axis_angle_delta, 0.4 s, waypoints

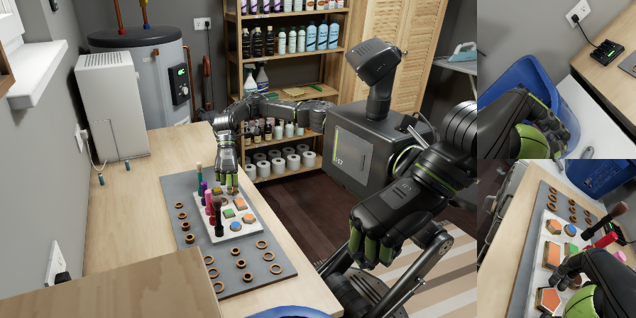R 447 -188 47, 2 4 -100, 38 93 4, 36, tips 15 21 124, 23 72 125, 6 73 125, -10 41 64, -22 40 57. L 478 420 305, 0 1 -100, -98 19 0, 0, tips 15 -41 123, 24 -49 125, 6 -50 125, -10 -41 61, -22 -40 55. Camera 786 659 674, -34 -80 -49, -91 41 -3

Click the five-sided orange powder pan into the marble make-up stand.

right position: 0.2 0.3 1.5; rotation: -0.88 0.47 0.00 2.1; gripper: 2.5; thumb: 0.0 0.7 0.0; index: 0.0 -0.6 0.0; middle: 0.0 -0.7 0.0; ring: 0.0 0.0 0.2; little: 0.1 -0.1 0.3
left position: 0.0 0.0 0.0; thumb: 0.1 -0.2 -0.1; index: -0.1 0.1 -0.1; middle: 0.0 0.1 -0.1; ring: 0.0 0.0 0.0; little: 0.0 -0.1 0.0
